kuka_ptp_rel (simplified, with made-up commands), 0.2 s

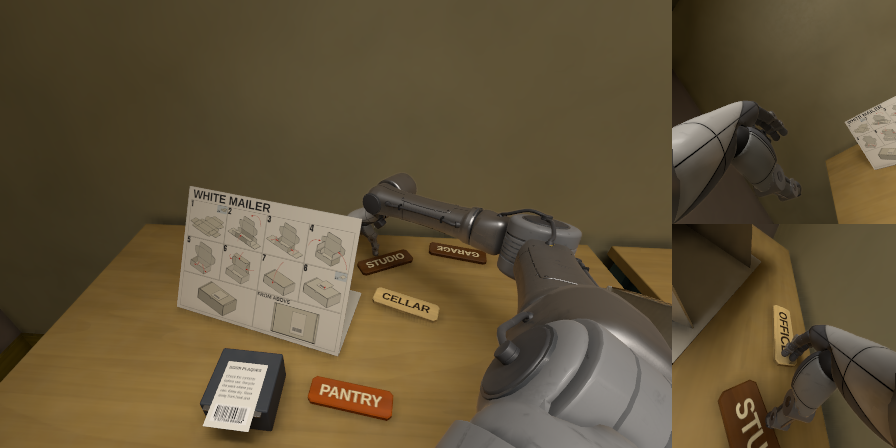R joints 23 68 -27 79 78 -51 -13, 625 -601 31, -7 -5 -100, 95 29 -8, 90, tips 10 -1 133, 26 104 135, 7 105 135, -11 44 72. L joints 14 63 30 136 90 -59 9, 521 330 467, 52 -45 -73, -56 47 -69, 75, tips 11 -6 134, 25 -96 135, 7 -96 135, -11 -97 131. Torso joints 779. Base. Head -42 36. Camera 119 -59 654, 60 -54 -59, -67 -74 0

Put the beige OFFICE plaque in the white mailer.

R: PTP_REL {A1 -0.14, A2 0.65, A3 1.46, A4 -3.92, A5 5.63, A6 -1.31, A7 -9.47}
R: GRIP(89.4)
R: SET_middle({middle_x 0.5, middle_y -1.1, middle_z -0.1})
L: PTP_REL {A1 0.03, A2 0.01, A3 -0.06, A4 0.01, A5 -0.05, A6 0.01, A7 0.04}
L: GRIP(74.7)
